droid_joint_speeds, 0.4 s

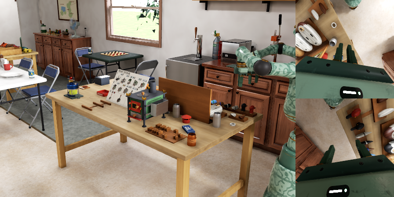R joints 103 41 -101 112 124 -99 125, 428 -168 244, 0 0 -100, 40 91 0, 66. L joints 112 62 -94 119 -118 117 -128, 398 279 330, 0 0 -100, -57 82 0, 14. Torso joints 379. Base. Camera -183 2254 872, 53 -79 -31, -83 -55 0

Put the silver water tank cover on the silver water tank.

[0.00, 0.00, 0.00, 0.00, 0.00, 0.00, -0.01, 0.40, 0.00, -0.01, 0.00, 0.00, 0.00, 0.00, 0.00, 0.87, 0.000, -0.033, -0.227, 0.018]
